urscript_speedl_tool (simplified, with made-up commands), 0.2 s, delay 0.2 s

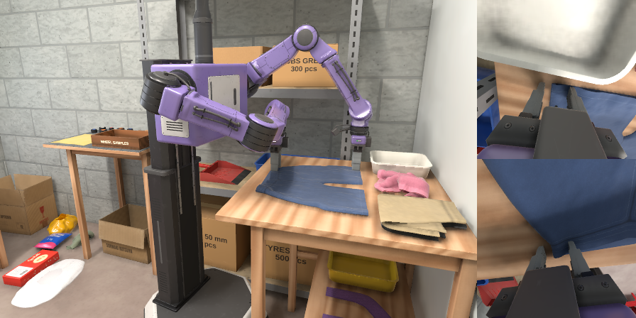R 140 377 1214, 0 100 0, -29 0 -96, 46. L 450 377 1206, 0 100 0, -29 0 -96, 46. Base. Camera 393, 0 28 96, 100 1 0

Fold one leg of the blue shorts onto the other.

right: speedl(in_tool([-0.001, 0.000, 0.003, -0.02, 0.01, 0.00]), a=5)
right: rq_move(130)
left: speedl(in_tool([0.000, 0.000, 0.000, 0.00, 0.00, 0.00]), a=5)
left: rq_move(130)
set_base([0.000, 0.000, 0.00])
